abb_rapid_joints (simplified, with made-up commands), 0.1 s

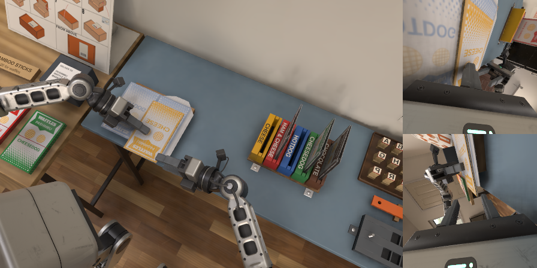R joints 65 34 -75 91 -40 51 -166, 420 45 51, -23 94 -26, 6 -25 -97, 50. L joints 71 66 -76 105 123 -48 34, 462 161 37, 21 -79 -58, 12 -57 81, 0. Torso joints 196. Base. Camera 254 -224 906, 32 26 -91, 63 -77 0
T_ROB_R: MoveAbsJ [65.4,34.0,-75.2,91.1,-40.1,51.4,-166.5], v10, fine, tool0;
T_ROB_R: g_MoveTo 50.3;
T_ROB_L: MoveAbsJ [70.8,66.4,-76.2,105.2,122.8,-48.4,34.4], v10, fine, tool0;
T_ROB_L: g_MoveTo 0.0;
Set_torso [195.6];
Set_base [0.0,0.0,0.0];

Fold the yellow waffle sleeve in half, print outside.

T_ROB_R: MoveAbsJ [65.7,33.7,-75.3,90.8,-40.1,51.5,-166.1], v20, fine, tool0;
T_ROB_L: MoveAbsJ [70.1,65.6,-77.9,104.8,120.8,-48.5,35.5], v200, fine, tool0;
T_ROB_L: g_MoveTo 0.2;
Set_torso [193.9];
Set_base [-0.1,0.1,0.0];
